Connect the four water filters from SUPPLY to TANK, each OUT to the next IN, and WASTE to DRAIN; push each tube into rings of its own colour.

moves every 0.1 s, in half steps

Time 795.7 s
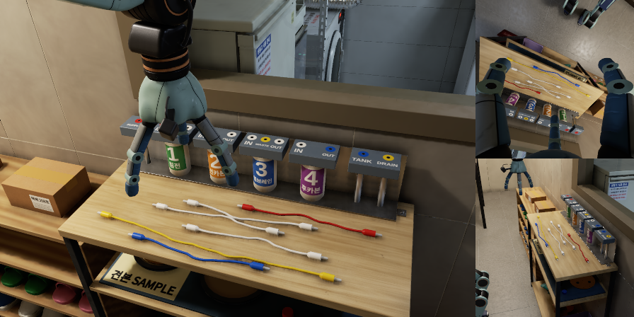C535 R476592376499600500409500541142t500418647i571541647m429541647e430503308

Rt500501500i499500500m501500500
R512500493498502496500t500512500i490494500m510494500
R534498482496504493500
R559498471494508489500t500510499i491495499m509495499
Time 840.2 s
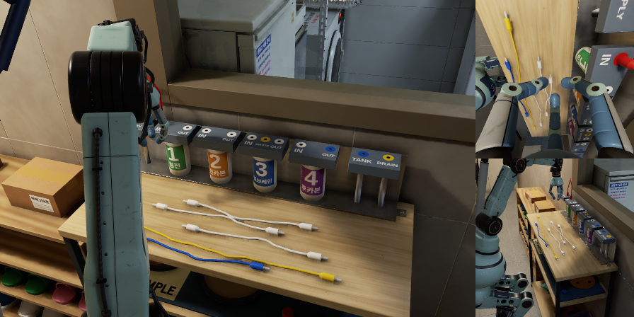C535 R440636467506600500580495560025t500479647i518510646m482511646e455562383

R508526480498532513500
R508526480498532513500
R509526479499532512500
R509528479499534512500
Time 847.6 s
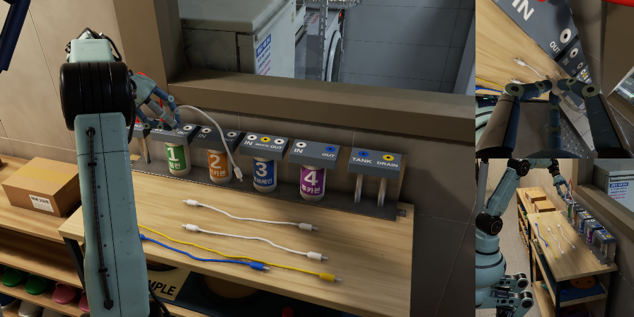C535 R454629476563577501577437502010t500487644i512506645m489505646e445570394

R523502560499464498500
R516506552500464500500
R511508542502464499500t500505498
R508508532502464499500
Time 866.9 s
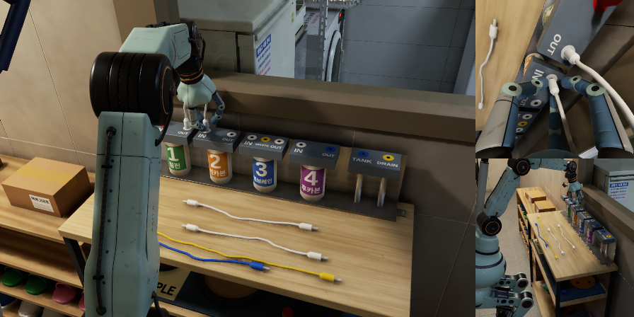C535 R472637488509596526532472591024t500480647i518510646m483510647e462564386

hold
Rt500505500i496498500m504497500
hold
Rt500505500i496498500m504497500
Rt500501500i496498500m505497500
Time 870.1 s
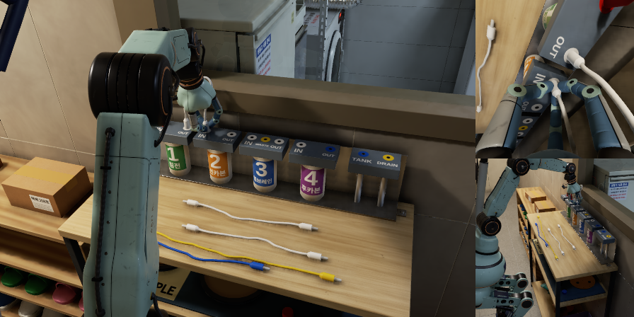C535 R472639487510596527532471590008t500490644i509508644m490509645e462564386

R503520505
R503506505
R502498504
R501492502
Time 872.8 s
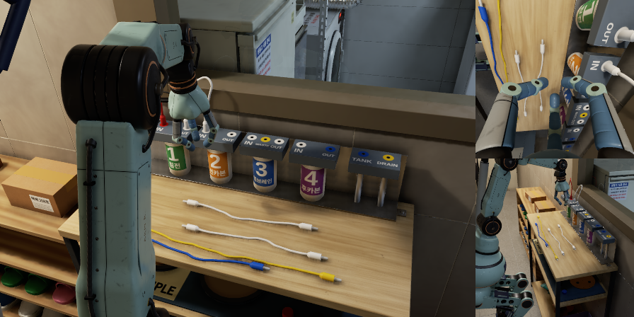C535 R470635458506599509571489569025t500480646i518510647m482510647e462555367

R497522465495532512500
R497526468496532514500
R499526471495530512500
R499526471495532512500
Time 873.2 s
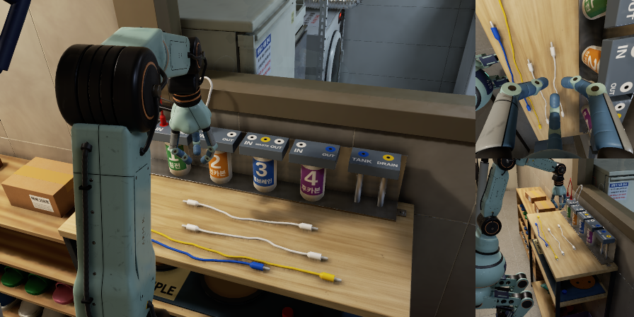C535 R469640451499600505587498550025t500480646i518510647m482510647e462554364

R500526470498532513500
R500526470498532513500
R499526471496530514500
R499526471496530514500
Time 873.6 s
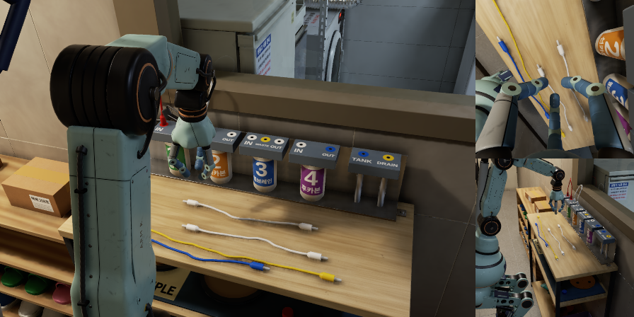C535 R469646444491599504596508527025t500480646i518510647m482510647e462553361

R500526470495532512500
R499526469495532512500
R499526469498530513500
R499526471498532513500
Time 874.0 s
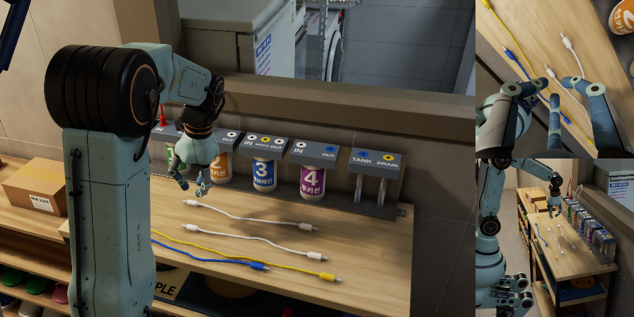C535 R468652438482598504598518503025t500480646i518510647m482510647e462552358

R499526471495532512500
R499530471495532512500
R502540478498530513500
R503552489499526512500
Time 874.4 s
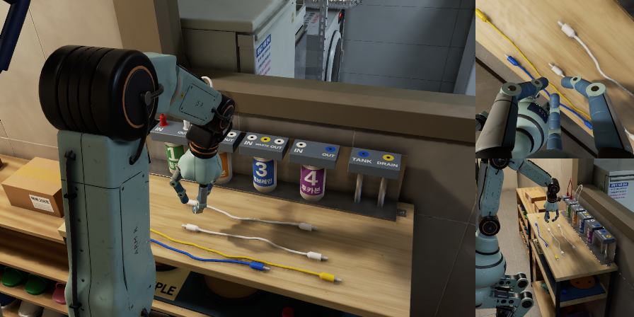C535 R468657432475597506595526481025t500480646i518510647m482510647e462552358

R504554503501520506500
R505548509502514504500
R504532507501508502500
R502514504501504502500
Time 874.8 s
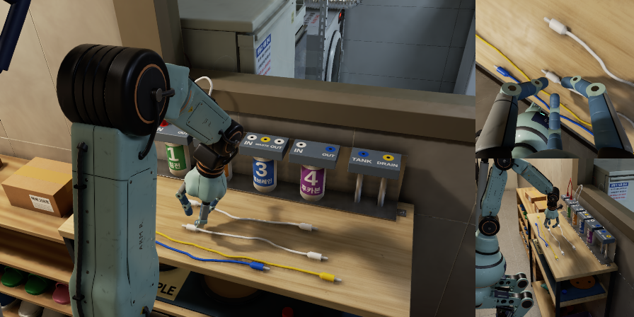C535 R469669433471595510590530468025t500480646i518510647m482510647e464554363

hold
R500502500
hold
hold
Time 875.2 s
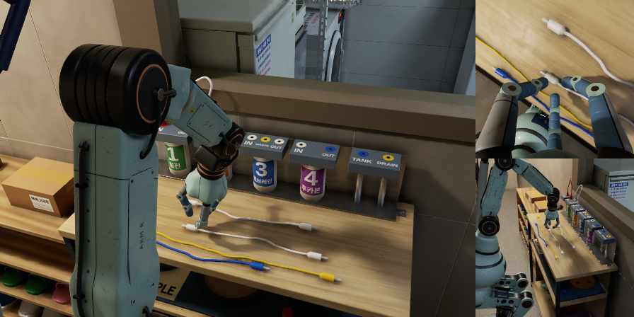C535 R469669433471595511589531468025t500480646i518510647m482510647e464554364

hold
R492514497500498500500
R486530496498494501500
R490530498
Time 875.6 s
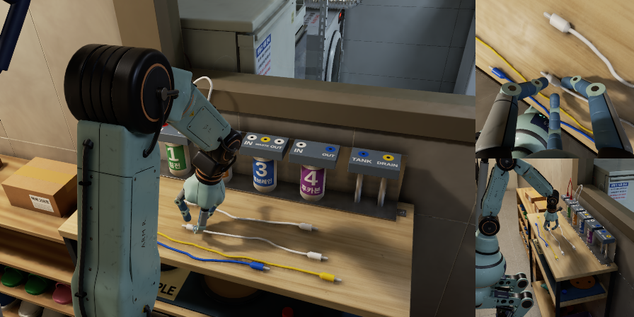C535 R467673432470595509590531470025t500480646i518510647m482510647e465554366

R496522502
R498516501
R500512500
R500508500
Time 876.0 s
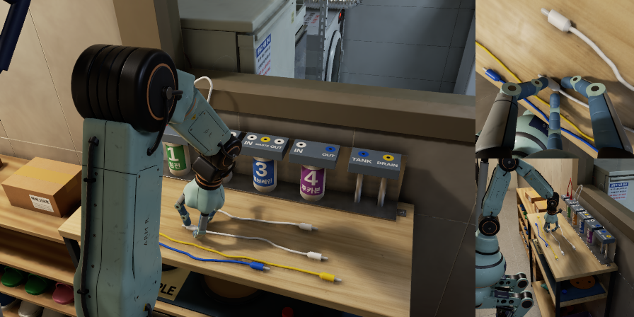C535 R467676433470595510590531470025t500479646i518510647m482510647e465556368

R498506501
R496506500
R494506501499500498500t500499501
R492506502
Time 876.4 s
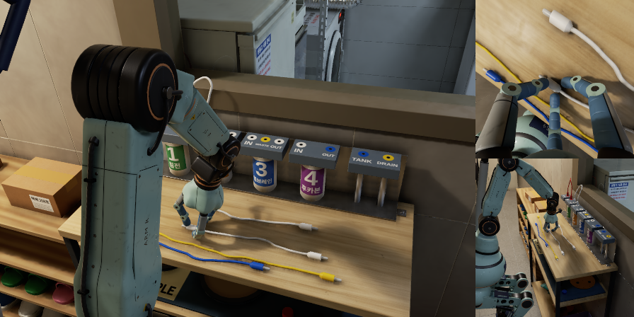C535 R466676433471595510590531470024t500481645i518510647m482510647e465556368

R492506502
Rt500497502
Rt500496502
hold
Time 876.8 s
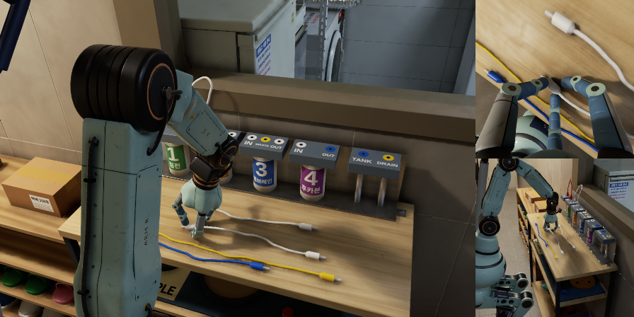C535 R465676433471595510590531470025t500480646i518510647m482510647e465556368

hold
R498504501t500498501i495497500m505497500
R496504502t500499501
R494504501i495497500m505497500
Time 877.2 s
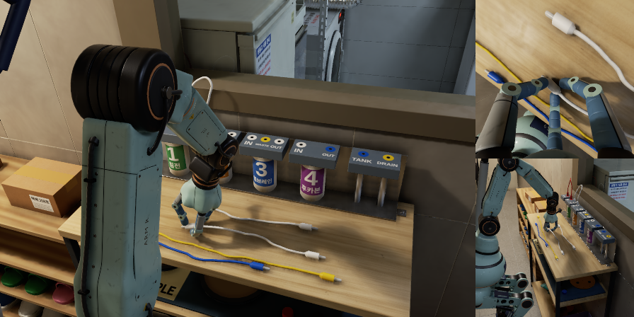C535 R465676433471595510590531470019t500480646i514508647m485508647e465556368

R494502501i495497500m505497500
Ri495497499m501499499
R498500501t500505498i493497496m507496496
R500492500t500508497i493496495m509496495
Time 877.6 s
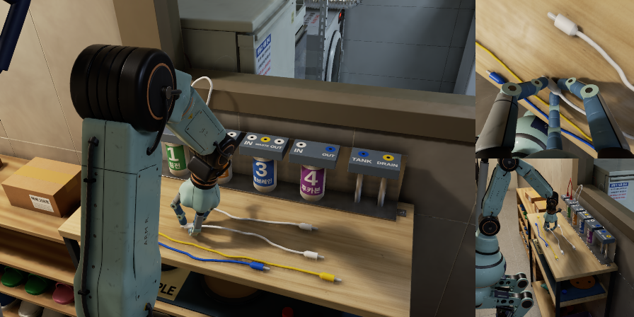C535 R464676433471595509590531470018t500479647i512506647m486507647e465556368

R500484500t500508497i493496495m510496495
R500476500i492496496m511495495
R500472500t500505498i490496495m511494494
R500480500t500506497i488495494m512494493
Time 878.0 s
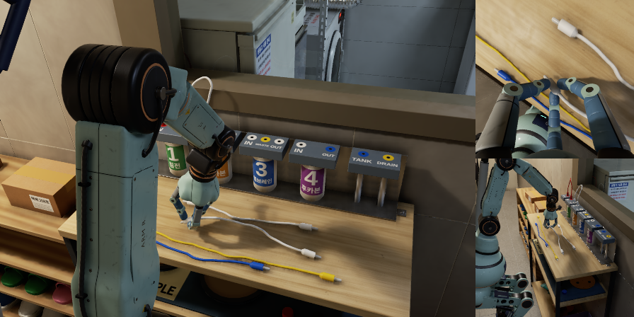C535 R464671433471595509590531470014t500483645i512506646m487506646e464554365

R500490500i487495493m513494493
Rt500507497i486494493m514494493
Rt500508497i485494492m515493492
Rt500508496i484494491m516493491
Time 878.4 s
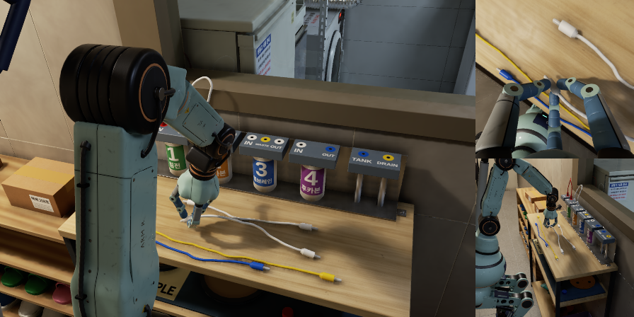C535 R464670433471595509590531470013t500484645i512505646m488506646e464554364

Rt500509496i483493490m517492490
R501498502t500509495i482493489m518492489
R503490505498500492500t500510495i481492488m520491488
R507478510496498484500i480492488
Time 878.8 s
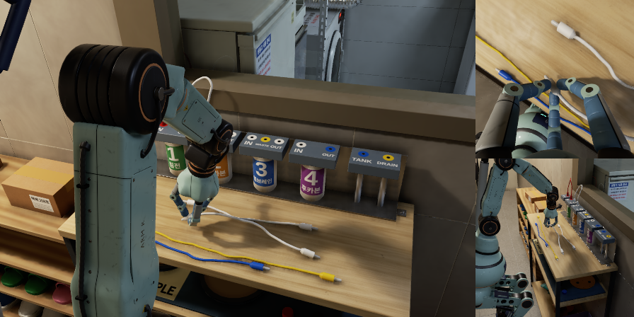C535 R465669434475596508591527470012t500485644i511505646m488506646e463554364

R507466514494498476500t500511495i479491487m522490487
R510458519492498468500t500512494i478491486m523490486
R512454523493498465500i477491486m524489485
R514454522493498465500t500513493i476490484m524489484
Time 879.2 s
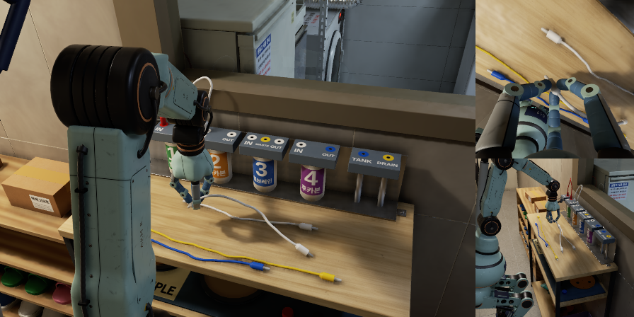C535 R468660438497600503596503471011t500485644i511505646m488506646e462553362

R514454522493498465500i475490483m525489483
R514456522491498466500t500514492i474489482m526488482
R513456520491498466500
R513458520491498466500i473489482m527488481
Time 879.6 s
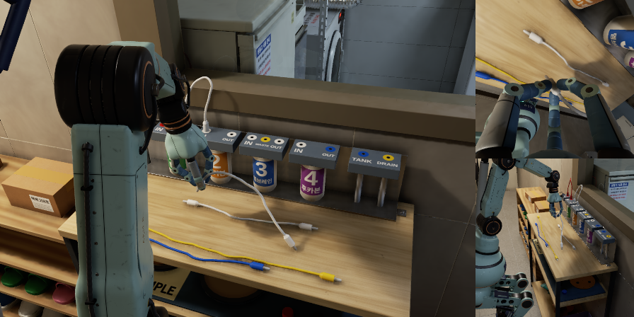C535 R472650443523597497593477473010t500486644i511505646m488506646e461554364

R514456522493496465500
R512456523493496465500
R511458521491498466500
R513458520491498466500
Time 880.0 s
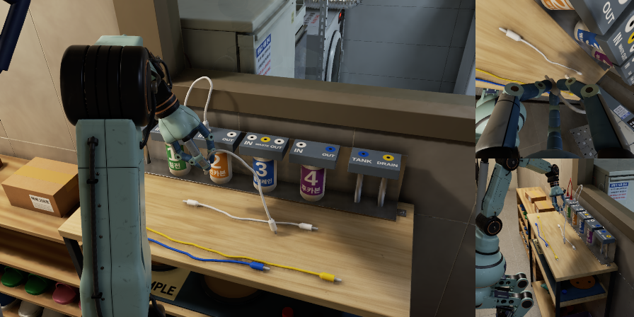C535 R475640448547588492585452477010t500486643i511505646m488506646e459556370

R515460524492496468500
R517460527494494467500t500513494i473490482m528489481
R519464540496486471500
R523472551496478475500
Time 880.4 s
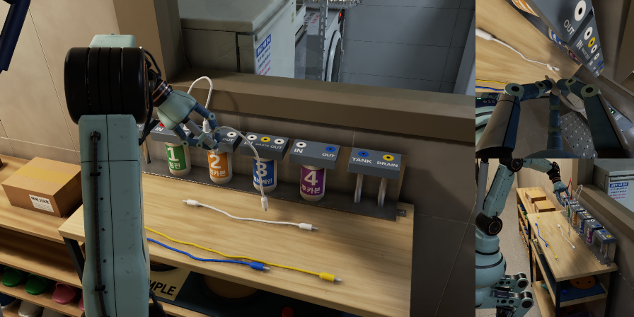C535 R480631455566575494573434486010t500487644i511506646m488506646e457559377

R524484559496472484500
R525492564498466492500i472490481m528489480
R523498560501466497500
R522502554502464499500
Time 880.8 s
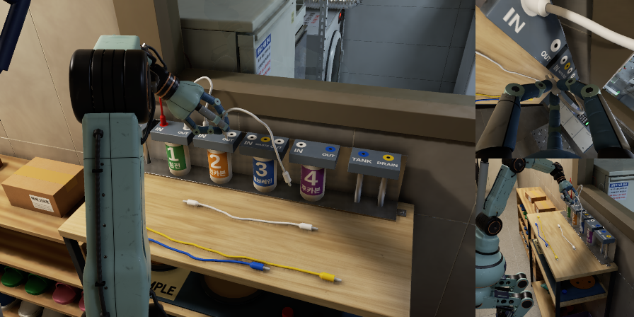C535 R485629469570571510571430504010t500487644i511506646m488506646e456561381

R515506546500464500500
R510508536500466500500
R507508530502466499500
R505508527501468502500
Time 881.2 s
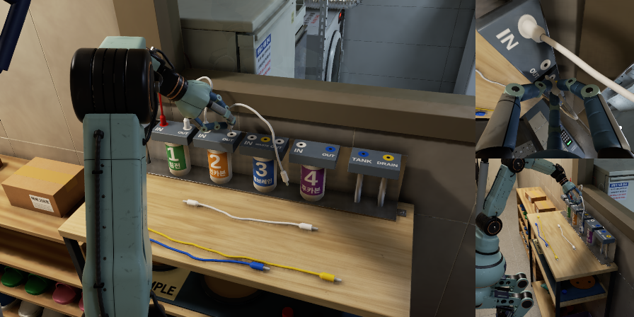C535 R487631478565571527567429522010t500487644i511506646m488506646e458560379

R505506522501474502500
R504504516500480500500t500511494i472490481m528490481
R500504509500488500500
R500504504500494500500
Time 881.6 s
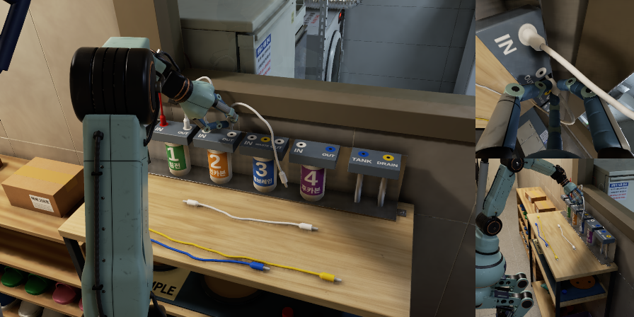C535 R488632481561571535564430531010t500487644i511506646m488506646e459559377

hold
hold
hold
hold
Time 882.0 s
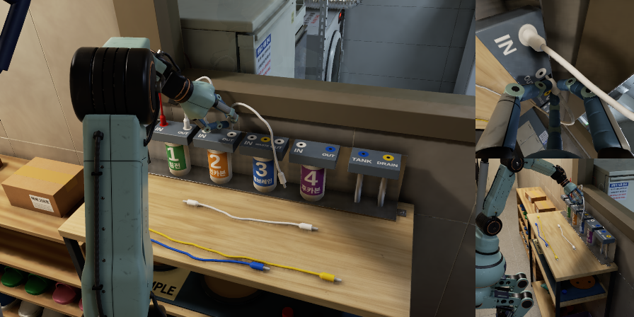C535 R488632481561571536564430531010t500487644i511506646m488506646e459559377

hold
R501502502493500504500
R503504501485500506500
R504506503483500507500t500515492i475486482m526485481
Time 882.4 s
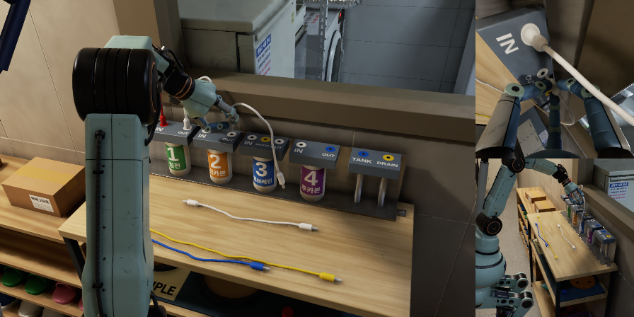C535 R488633481559574532566433535010t500487644i511506646m488506646e459560379

R501504502485500506500
R501506502490500503500
R501510502496500502500
R500514500
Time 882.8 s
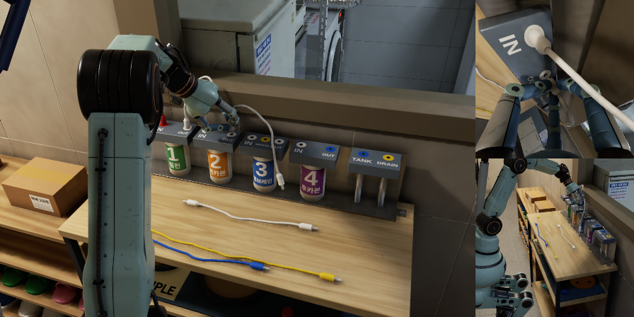C535 R488635482556578526568438540010t500486644i511505646m488505646e459561382

R500518500
R500520500
R502522499
R503516501
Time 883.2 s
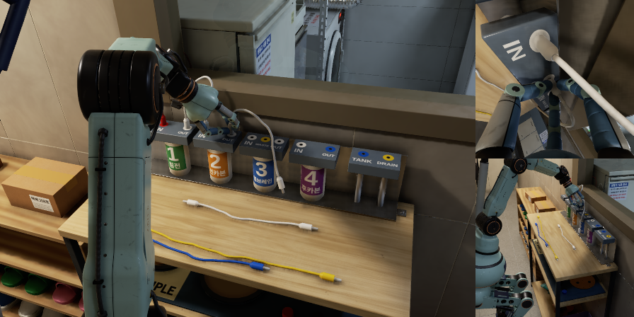C535 R488638481557578526568438539010t500487644i511506646m488506646e459562382

R503512501
hold
hold
R503508501m526486482
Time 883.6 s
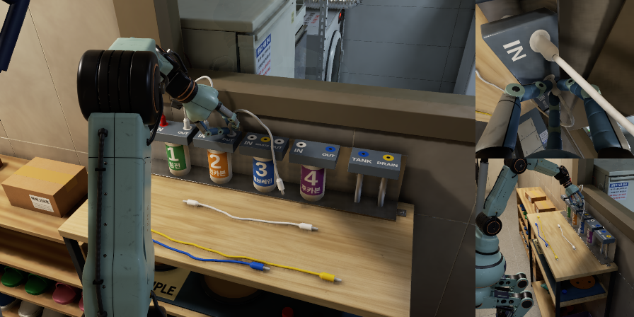C535 R488638481557578526568438539010t500488644i511506646m488506646e459562383

R503506501498498501500t500508496i483490489m519490488
R503504501496494505500t500499500i497498497m505498496
R504502500493488508500t500493503i506503501m496503500
R505502502491482514500t500493503i507504501m495504500
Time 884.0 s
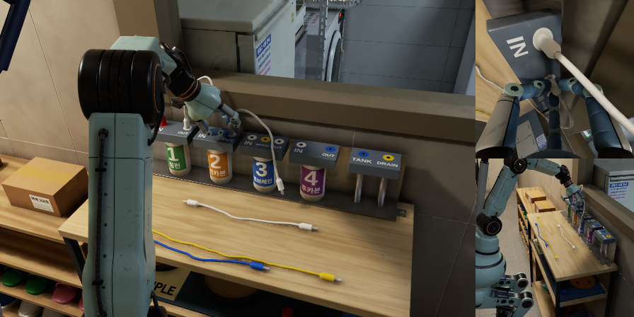C535 R488638481553581527568441544014t500485644i513507645m486507646e460561382

R505500502490478516500t500493503i506504501m495504501
R504496500490476516500t500497501i503502501m497502501
R504494498489476517500t500499500m500501500
R504494500490476519500t500501500i499500500m501500500
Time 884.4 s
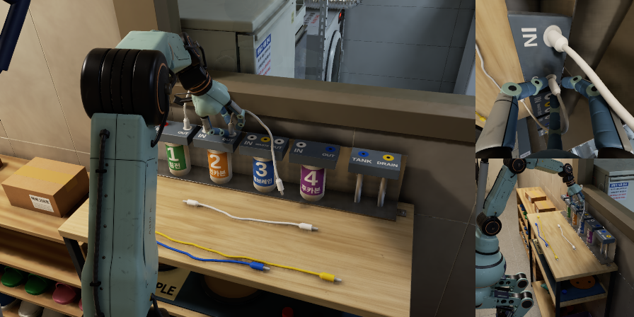C535 R489637481535590528565456562026t500479647i518511647m482511647e462560380

R505496502490478519500
R504498500491482514500t500501500
R503498501494486510500
hold
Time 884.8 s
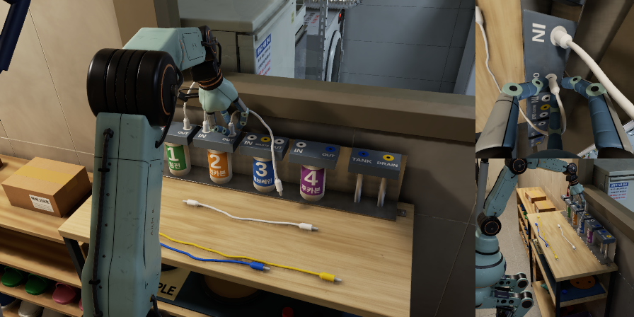C535 R489637482523594527561465572024t500480647i517511647m483510646e464561380

hold
hold
hold
Rm499500500
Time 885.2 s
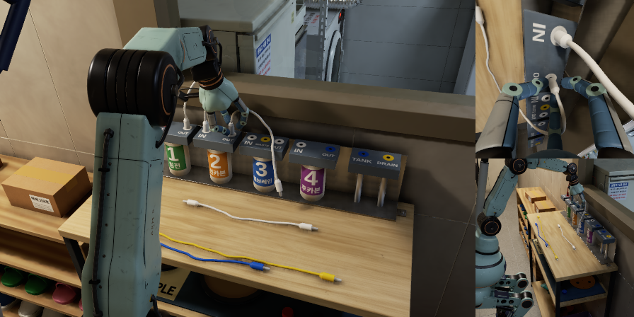C535 R489637482522594526560465572024t500480647i517511647m483510646e464561380

hold
hold
Rt500506500i496497500m504498500
hold
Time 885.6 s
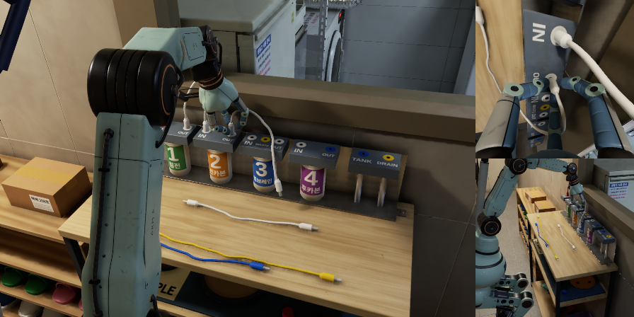C535 R489637482522594526560465572020t500483647i516509647m484509647e464561380

Rt500506500i496497500m504498500
Rt500501499i495497500m504498500
Rt500500499m504498500
Rt500510496i491495495m509495496
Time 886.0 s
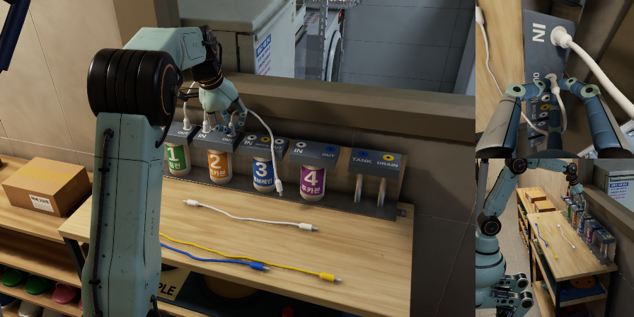C535 R489637482522594527560465572013t500484647i512507648m488507647e464561380

Rt500523488i476486482m524486483
Rt500533478i464480466m535480467
Rt500532478i465480466m535480467
Rt500530480i466480469m533481470
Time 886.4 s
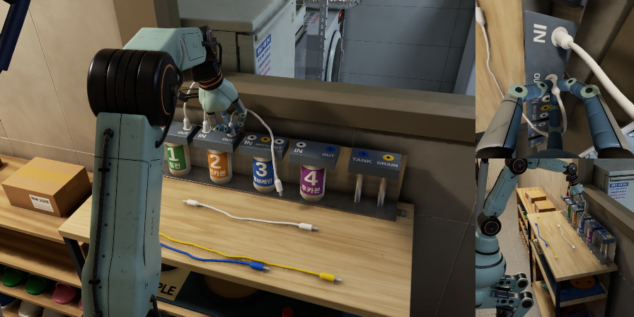C535 R489637481522594526560466572009t500488646i511507646m489507646e464561380

Rt500529481i467481470
Rt500528481m532481471
R501500502i467481471
R501504502
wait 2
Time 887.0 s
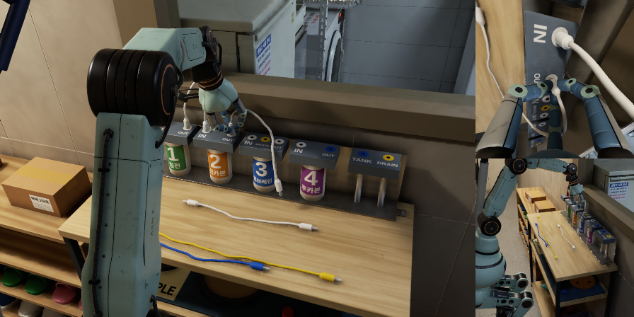C535 R489637481522594526560466572009t500489645i510507646m489507646e464561380

R504512503
R504520503t500528481i467480470m533480470
R502528504
R503534505t500529480i466479467m534479468
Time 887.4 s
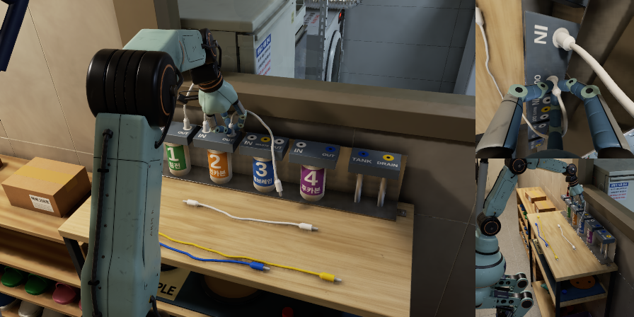C535 R489638481522594527560465572008t500489645i510508646m489508646e464561380

R505538504t500530479i465478465m535478466
R505538504i464478465
R505538506
R505538506
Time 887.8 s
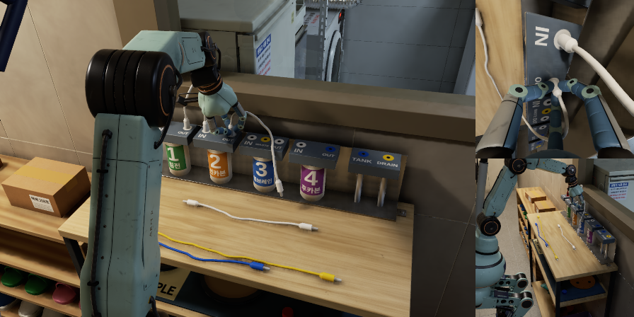C535 R488639481522593528560464571008t500491644i510509645m489509645e464561381

hold
hold
R507520505
R506504503
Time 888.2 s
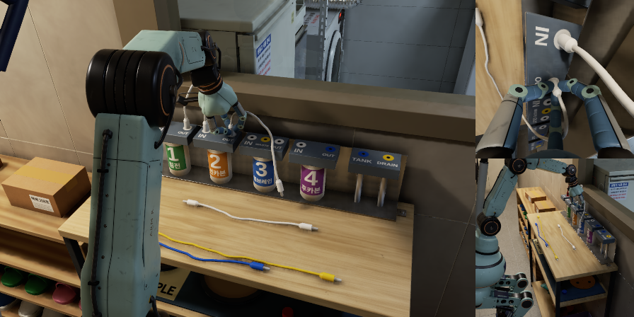C535 R488639481522594527560465572008t500490644i510508645m489508645e464561380

R505496504
R504490503
R504490503
R504490503
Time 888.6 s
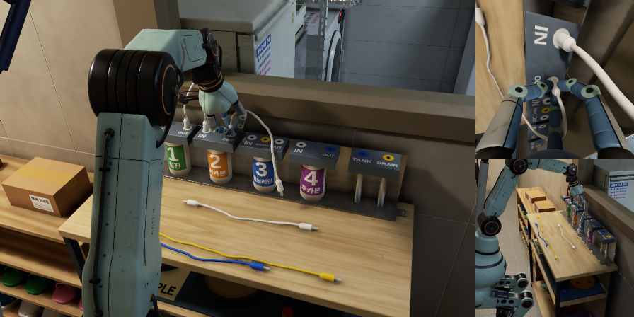C535 R489639481522594526560466572008t500489645i510507645m489507645e464561381

hold
hold
R503496501t500527481i467480470m533480470
R503498501t500513492i482488486m518489486
R504498503t500494500i502500499m498500499
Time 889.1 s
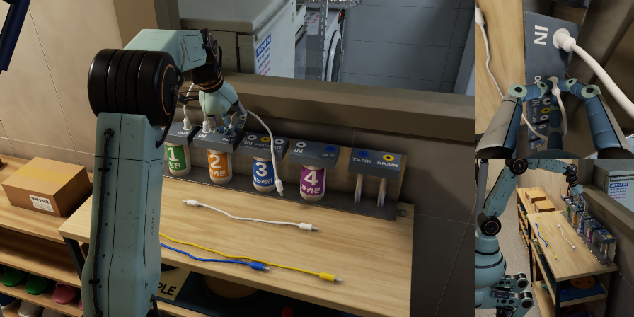C535 R489639482522594526560466572010t500488645i511507645m489507645e464561381

Rt500487501i510505501m491505501
R503496501t500487502i511506502m490506502
R501492497m490506502
R498484492t500498501i504502501m492505501
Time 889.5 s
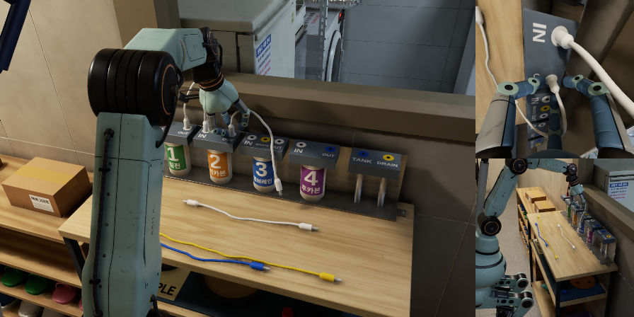C535 R489638482522594526560465572032t500475647i520512647m480511647e464561380

R494476485t500501500i501500500
R490470472500498500500i499500500
R483468455500496500500m501500500
R476482433500494500500m503498500
